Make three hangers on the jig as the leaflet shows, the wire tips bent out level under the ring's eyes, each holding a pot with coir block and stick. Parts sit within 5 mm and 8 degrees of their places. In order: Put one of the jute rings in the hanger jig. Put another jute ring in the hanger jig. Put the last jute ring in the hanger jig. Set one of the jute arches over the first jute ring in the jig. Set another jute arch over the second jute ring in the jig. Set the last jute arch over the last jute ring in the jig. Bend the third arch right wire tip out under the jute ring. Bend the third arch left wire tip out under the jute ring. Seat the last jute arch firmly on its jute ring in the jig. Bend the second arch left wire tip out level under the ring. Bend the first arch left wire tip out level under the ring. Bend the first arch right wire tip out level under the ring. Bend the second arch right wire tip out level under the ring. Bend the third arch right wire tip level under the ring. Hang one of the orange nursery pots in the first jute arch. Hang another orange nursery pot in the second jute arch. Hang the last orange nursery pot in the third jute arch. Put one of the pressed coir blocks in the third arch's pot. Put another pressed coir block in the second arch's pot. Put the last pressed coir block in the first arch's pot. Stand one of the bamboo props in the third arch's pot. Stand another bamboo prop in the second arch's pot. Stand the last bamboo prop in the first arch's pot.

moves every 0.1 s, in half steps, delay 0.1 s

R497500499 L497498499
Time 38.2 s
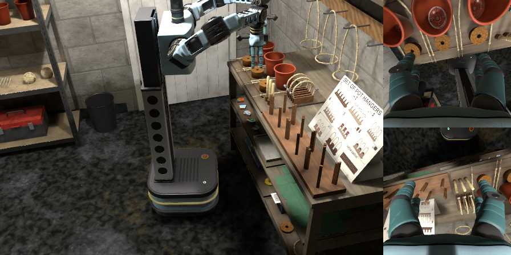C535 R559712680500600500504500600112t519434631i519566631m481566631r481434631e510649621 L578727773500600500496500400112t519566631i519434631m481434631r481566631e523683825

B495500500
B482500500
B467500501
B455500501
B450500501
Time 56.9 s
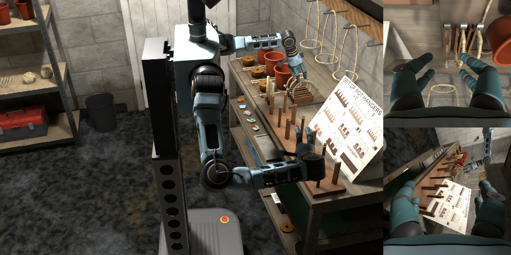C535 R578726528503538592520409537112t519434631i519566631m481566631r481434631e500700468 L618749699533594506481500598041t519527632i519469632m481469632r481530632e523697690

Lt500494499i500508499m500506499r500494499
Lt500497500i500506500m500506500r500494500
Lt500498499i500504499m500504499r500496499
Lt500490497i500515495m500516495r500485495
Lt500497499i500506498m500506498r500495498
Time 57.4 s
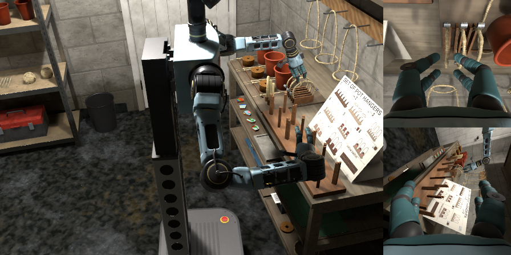C535 R578726528503538592520409537112t519434631i519566631m481566631r481434631e500700468 L618749699534594507481500598022t519519631i519480631m481480631r481520631e523697690

Lt500492498i500513496m500513496r500487496
Lt500505502i500494503m500494503r500505503
Li500493503r500506503
Lm500492503
hold
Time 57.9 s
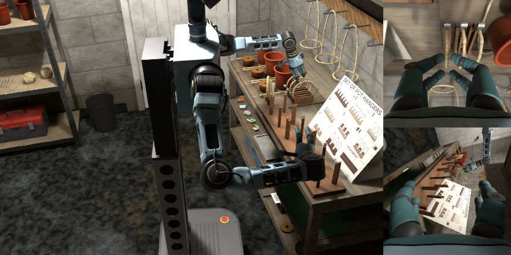C535 R578726528503538592520409537112t519434631i519566631m481566631r481434631e500700468 L618749699534594507481500598016t519517631i519485631m481484631r481515631e523697690

hold
L503514501
L507528500500502500500
L509538499
L510540501t500495500i500505500m500505500r500495500
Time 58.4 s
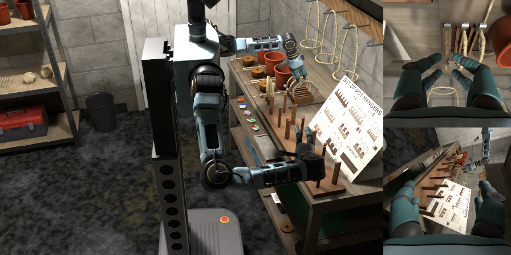C535 R578726528503538592520409537112t519434631i519566631m481566631r481434631e500700468 L619753699534594506482500598019t519518631i519482631m481482631r481517631e524698689

L510540501
L510536501500500500500t500495500i500505500m500505500r500495500
L507524500t500495500i500505500m500505500r500495500
Lt500495500i500505500m500505500r500495500
Lt500495500i500505500m500505500r500495500
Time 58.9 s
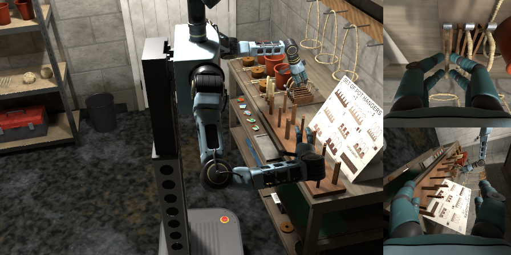C535 R578726528503538592520409537112t519434631i519566631m481566631r481434631e500700468 L621759699533594506482500598006t519511631i519488631m481488631r481511631e527699686

Lt500498499i500503499m500503499r500497499
Lt500495497i500509496m500509496r500492496
Lt500491495i500515492m500515492r500486492
Lt500490495i500516492m500516492r500484492
Lr500486493
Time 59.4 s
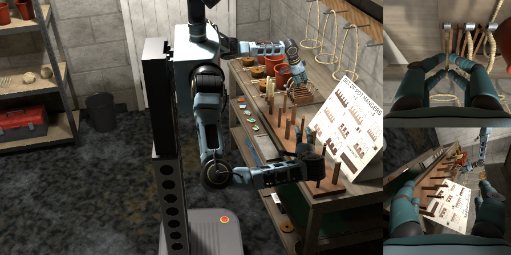C535 R578726528503538592520409537112t519434631i519566631m481566631r481434631e500700468 L621760699533594506482500598002t519509630i519491631m481491631r481508630e527699686

L497486499m500514493
L497464499
L497438499m500513494
L496416498
L495410484504504495500
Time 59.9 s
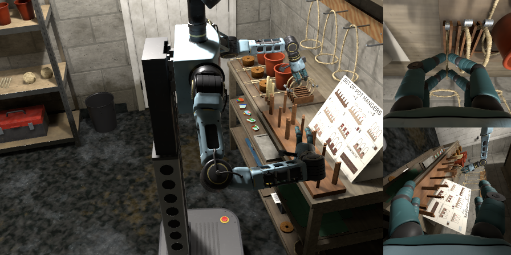C535 R578726528503538592520409537112t519434631i519566631m481566631r481434631e500700468 L621753699533594506482500598001t519508630i519491630m481492630r481508630e527698687

L492416463513512490500
L490434439521518485500
L486454420527522482500
L484470410530526480500
L483478403532528479500
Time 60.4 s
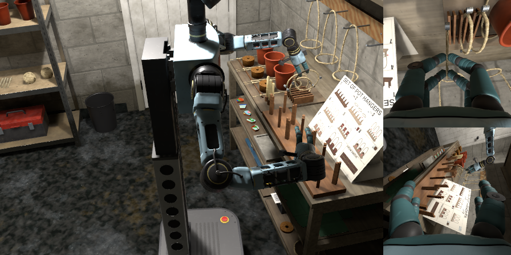C535 R578726528503538592520409537112t519434631i519566631m481566631r481434631e500700468 L620739689542590514491489599001t519508630i519491630m481492630r481508630e522696692

L484482402532528479500
L484484402531528477500
L484484402531530477500
L484484402531530477500
L483484403531530477500
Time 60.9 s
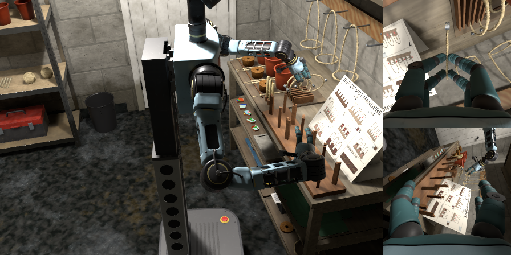C535 R578726528503538592520409537112t519434631i519566631m481566631r481434631e500700468 L617735669559577523507467594001t519508630i519491630m481492630r481508630e517698692

L483484403532528476500
L483484403532528476500
L483484401533528478500
L482486399532528479500
L481490397531528477500
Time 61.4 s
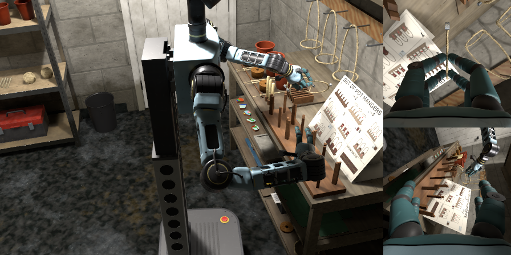C535 R578726528503538592520409537112t519434631i519566631m481566631r481434631e500700468 L614732647576559526519442579000t519508630i519491630m481492630r481508630e518704687

L480494396532528476500
L478498392532528476500
L478502388532528476500
L476508384533530478500
L473512379533530478500
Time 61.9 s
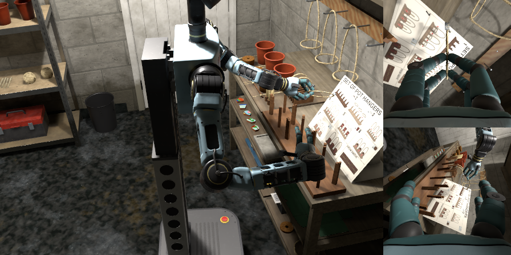C535 R578726528503538592520409537112t519434631i519566631m481566631r481434631e500700468 L611731625589540521521422559000t519508630i519491630m481492630r481508630e520710678

L471516376533530478500
L471518371531528477500
L470522369531528477500
L470526369531528477500
L469530368532528479500
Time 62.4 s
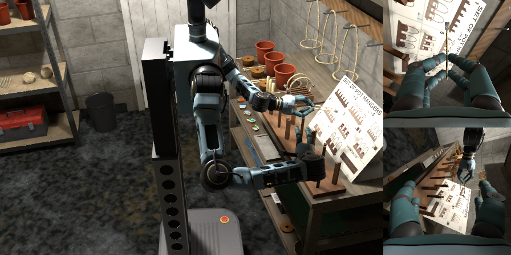C535 R578726528503538592520409537112t519434631i519566631m481566631r481434631e500700468 L606734601597523511518409538000t519508630i519491630m481492630r481508630e522716667

L467532369530528480500
L467532369530528480500
L468532370530528480500
L469532372530526480500
L470534383527524482500
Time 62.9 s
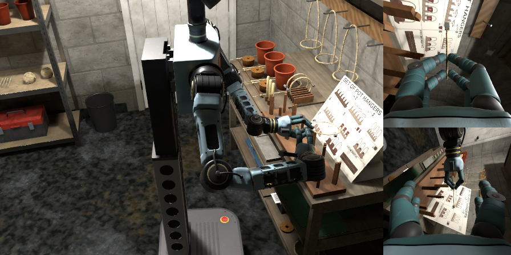C535 R578726528503538592520409537112t519434631i519566631m481566631r481434631e500700468 L600741573600508496508401514000t519508630i519491630m481492630r481508630e525720650

L476540400521522485500
L482548430517516490500
L489552462
L494544485
L496528498
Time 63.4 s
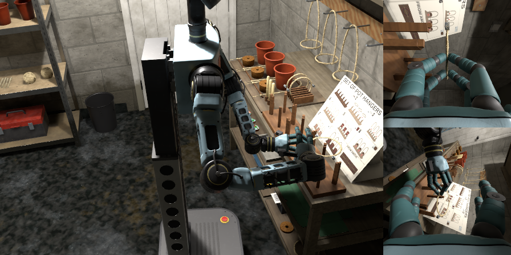C535 R578726528503538592520409537112t519434631i519566631m481566631r481434631e500700468 L596751556599500485500400500000t519508630i519491630m481492630r481508630e525720633

Lt500492497i500515492m500512494
hold
hold
hold
hold
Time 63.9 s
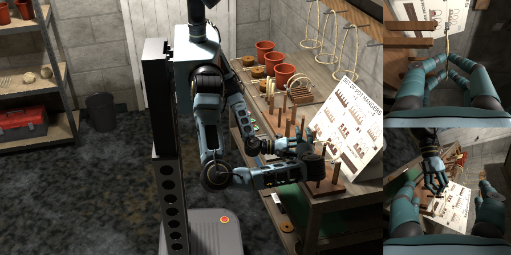C535 R578726528503538592520409537112t519434631i519566631m481566631r481434631e500700468 L596752556599500484500400500000t519509630i519492630m481492630r481508630e525720632

hold
hold
L499498503
hold
hold
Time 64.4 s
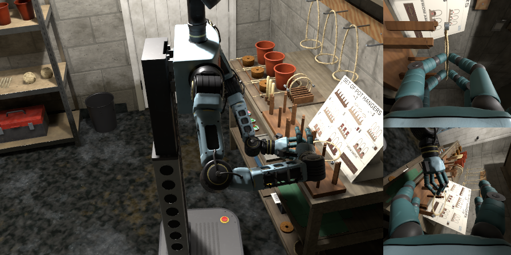C535 R578726528503538592520409537112t519434631i519566631m481566631r481434631e500700468 L596752556599500484500400500000t519509630i519492630m481493630r481508630e525720632

Le514494501
Le530486499
Le543478498
L499502503e544472492
L499510503500500496500e529480483
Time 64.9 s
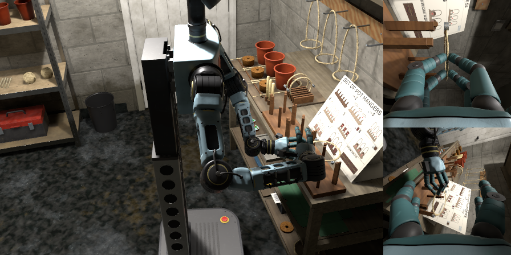C535 R578726528503538592520409537112t519434631i519566631m481566631r481434631e500700468 L596752556599500484500400500000t519509630i519492630m481493630r481508630e528718632

L499520503499498491500e508488470
L499526503498498489500t500491496i500513494
L498526504
L498526504
L498522504499498498500
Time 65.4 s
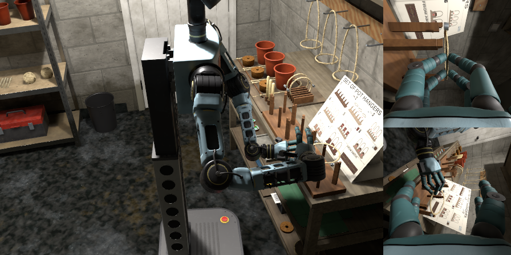C535 R578726528503538592520409537112t519434631i519566631m481566631r481434631e500700468 L596757556599495485495400500000t518508630i519492630m481492630r481508630e531716627

L499516503t500494498i500509496m500507497r500492497
hold
hold
L497500502
hold
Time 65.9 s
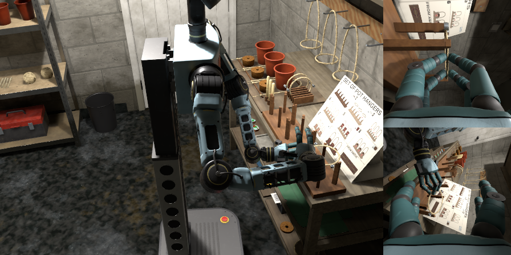C535 R578726528503538592520409537112t519434631i519566631m481566631r481434631e500700468 L596759556599494486494400501001t518509630i519492630m481492630r481508630e529716624

hold
Lt500497498i500505498m500504498r500495498
Lt500499500i500501500m500501500r500499500
Lt500502500i500498500m500498500r500502500
Lt500504500i500496500m500496500r500504500
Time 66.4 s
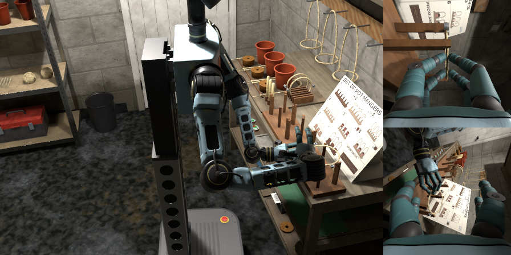C535 R578726528503538592520409537112t519434631i519566631m481566631r481434631e500700468 L596759556599494486494400501003t518510631i519490630m481490631r481510631e529716624

Lt500509500i500492500m500492500r500509500
Lt500508500i500492500m500492500r500509500
Lr500506500
hold
L495498503
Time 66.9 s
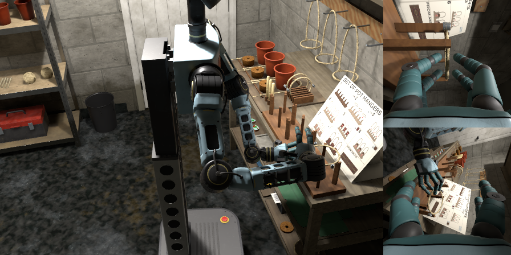C535 R578726528503538592520409537112t519434631i519566631m481566631r481434631e500700468 L596759556599494486494400501020t518519631i519482630m481482630r481518631e529716624

L488500503e504498502
L479500503
L473498505
L463494508
L452490510
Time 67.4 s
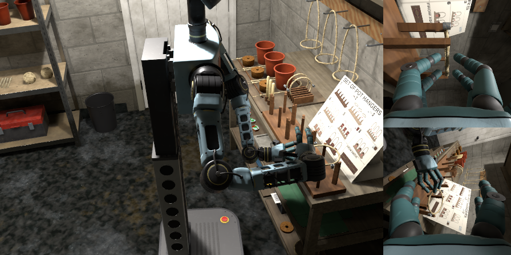C535 R578726528503538592520409537112t519434631i519566631m481566631r481434631e500700468 L593759557599495486495400501021t518519631i519482630m481482630r481519631e529716625

L445486509
L447486508
L457488507
L474494506
hold
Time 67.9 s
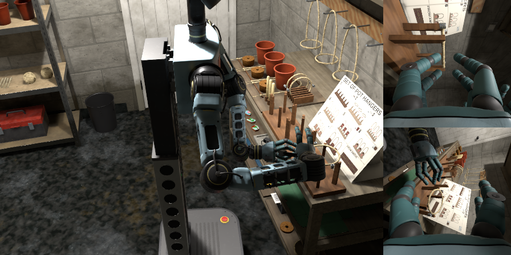C535 R578726528503538592520409537112t519434631i519566631m481566631r481434631e500700468 L583757558599495486495400501021t518519631i519482630m481482630r481519631e527718630

hold
hold
L502490522495496503500t500501500i500499500m500499500
L506480545488492507500t500497499i500504499m500504499r500495498
L511468575482486513500t500501500i500499500m500499500r500500501
L514460594477482516500t500497500i500505499m500505499r500495499
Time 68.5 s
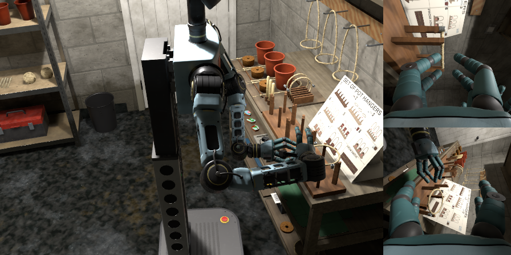C535 R578726528503538592520409537112t519434631i519566631m481566631r481434631e500700468 L583756561599496488496400503021t518519630i519482630m481482630r481518631e528719633

L516454609472478516500t500494498i500510497m500510497r500490497e515488596
L519448619469474518500t500490497i500515495m500515495r500485494
L520446625467474519500t500502501i500496502m500496502r500505501
L521446627467472519500
L520446628467472519500
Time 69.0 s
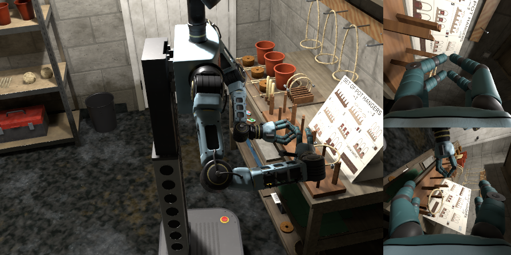C535 R578726528503538592520409537112t519434631i519566631m481566631r481434631e500700468 L587748583600509502508403522004t518512629i519492628m481492628r481508628e530716653

L520446628467472519500
L521450627467472519500e487458596
L521454627467472519500m500499500
L523460626468472521500
L523466626468472521500
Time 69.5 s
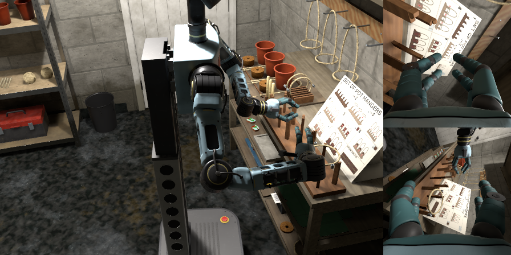C535 R578726528503538592520409537112t519434631i519566631m481566631r481434631e500700468 L592737611594528518517414548019t518518631i519482631m481482631r481518631e527707678

L524472623468474521500
L523478621468474521500
L524486620467474522500
L525492618467472522500
L527498617467472522500
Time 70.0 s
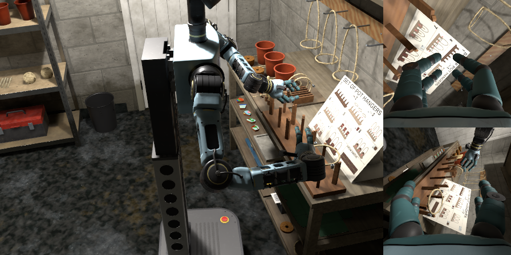C535 R578726528503538592520409537112t519434631i519566631m481566631r481434631e500700468 L597733637584548525518431570019t518518631i519482631m481482631r481518631e520694694

L526502615468472521500
L528508614468472521500
L527516612467472522500
L528520611467474522500
L528522611467474522500
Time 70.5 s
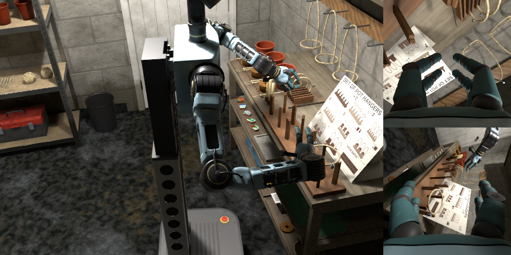C535 R578726528503538592520409537112t519434631i519566631m481566631r481434631e500700468 L603736660570566527512451586020t518518631i519482631m481482631r481518631e515682702

L528524611467474522500
L528524611467472522500
L527524609467472522500
L527526609467474522500
L529526608467474519500e517494497
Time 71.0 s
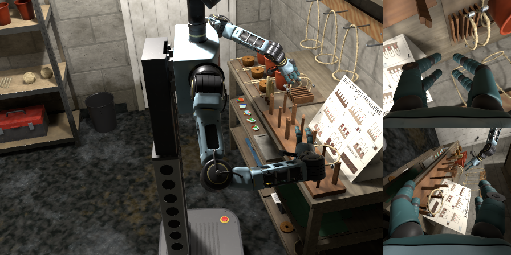C535 R578726528503538592520409537112t519434631i519566631m481566631r481434631e500700468 L608741680555581522502472596020t518518631i519482631m481482631r481518631e513677704

L528526607467474519500
L527524600470476520500
L522520589473478518500
L518516573479482515500
L512512556483486510500
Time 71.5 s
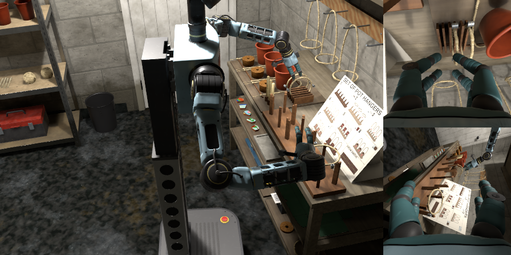C535 R578726528503538592520409537112t519434631i519566631m481566631r481434631e500700468 L615747703538592510486495599020t518518631i519482631m481482631r481518631e520678702

L506508534
hold
hold
L498500501500498500500
hold
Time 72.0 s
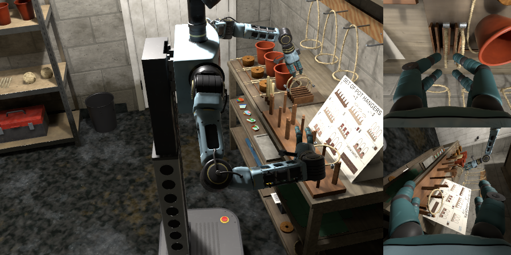C535 R578726528503538592520409537112t519434631i519566631m481566631r481434631e500700468 L616749709534594506482500598020t518518631i519482631m481482631r481518631e522680700

hold
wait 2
L496498498
L495498496
hold
L498498497
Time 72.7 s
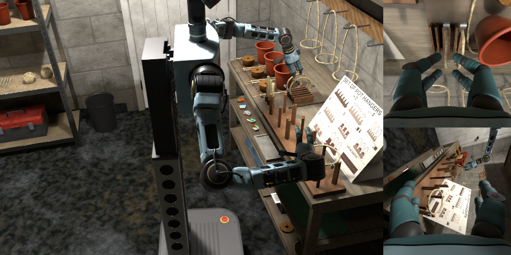C535 R578726528503538592520409537112t519434631i519566631m481566631r481434631e500700468 L616749709534594506481500598020t518518631i519482631m481482631r481518631e522680700

hold
hold
L504514500
L509528499
L512538500
L514540501t500495500i500505500m500505500r500496500
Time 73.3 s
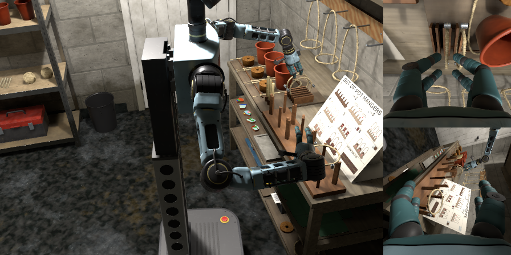C535 R578726528503538592520409537112t519434631i519566631m481566631r481434631e500700468 L617751708534594506481500598020t518518631i519482631m481482631r481518631e524681699

L513540502
L512536500t500495500i500506500m500505500r500496500
L507524500t500495500i500506500m500505500r500496500
L503512501t500495500i500506500m500505500r500496500
Lt500495500i500506500m500505500r500496500
